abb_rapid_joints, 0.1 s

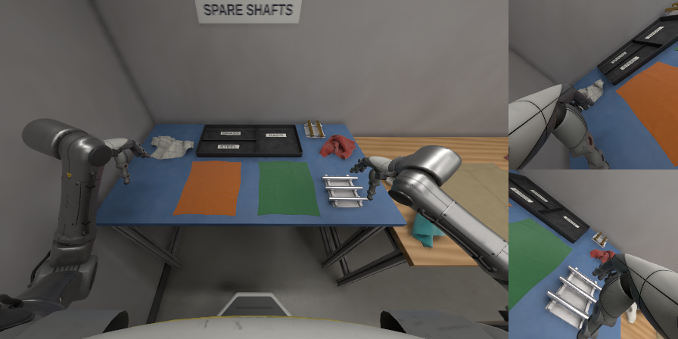R joints 4 60 -9 137 39 -82 45, 506 -386 142, 0 0 -100, 100 -1 0, 103, tips 9 -9 133, 25 111 135, 6 110 135, -11 111 131. L joints 16 36 10 131 37 -108 21, 535 410 193, 0 0 -100, -100 0 0, 104, tips 9 10 133, 25 -112 135, 6 -113 135, -11 -113 131. Torso joints 832. Base. Head 0 48. Camera 133 0 629, 67 0 -75, 0 -100 0
T_ROB_R: MoveAbsJ [3.7,60.0,-8.7,137.0,38.6,-82.3,45.2], vmax, fine, tool0;
T_ROB_R: g_MoveTo 102.9;
T_ROB_R: Set_thumb [8.9,-8.6,133.5];
T_ROB_R: Set_index [24.8,110.6,135.5];
T_ROB_R: Set_middle [6.5,110.4,135.3];
T_ROB_R: Set_ring [-11.3,111.3,131.3];
T_ROB_L: MoveAbsJ [16.3,35.9,10.0,131.3,36.8,-108.1,20.6], vmax, fine, tool0;
T_ROB_L: g_MoveTo 103.7;
T_ROB_L: Set_thumb [8.8,9.9,133.1];
T_ROB_L: Set_index [24.9,-112.5,134.8];
T_ROB_L: Set_middle [6.5,-112.6,135.3];
T_ROB_L: Set_ring [-11.4,-113.1,131.3];
Set_torso [832.2];
Set_base [0.0,0.0,0.0];
Set_head [0.0,48.0];

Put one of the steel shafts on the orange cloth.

T_ROB_R: MoveAbsJ [3.3,59.6,-9.1,136.5,37.9,-81.7,44.9], vmax, fine, tool0;
T_ROB_R: g_MoveTo 85.4;
T_ROB_R: Set_thumb [10.5,1.3,133.6];
T_ROB_R: Set_index [24.8,100.2,135.0];
T_ROB_R: Set_middle [6.5,100.4,135.3];
T_ROB_R: Set_ring [-11.3,100.6,131.3];
Set_base [-0.1,0.1,0.0];
